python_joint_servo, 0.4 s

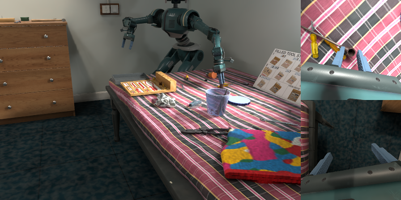R joints 77 53 -83 123 -117 84 -111, 444 -195 178, 34 0 -94, 0 -100 0, 110. L joints 28 72 -34 38 69 -64 74, 317 785 48, -1 29 -96, 94 33 9, 34. Torso joints 201. Base. Camera 1837 1883 575, -59 -73 -34, -78 63 0
right.servo_j([1.336, 0.932, -1.449, 2.139, -2.045, 1.469, -1.930])
right.gripper.move(0.110)
left.servo_j([0.487, 1.250, -0.587, 0.668, 1.205, -1.126, 1.285])
left.gripper.move(0.034)
torso.move(0.201)
base.move(0.000, 0.000, 0.000)

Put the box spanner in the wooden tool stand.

right.servo_j([1.337, 0.930, -1.449, 2.138, -2.045, 1.470, -1.929])
left.servo_j([0.489, 1.248, -0.587, 0.664, 1.204, -1.126, 1.283])
left.gripper.move(0.000)
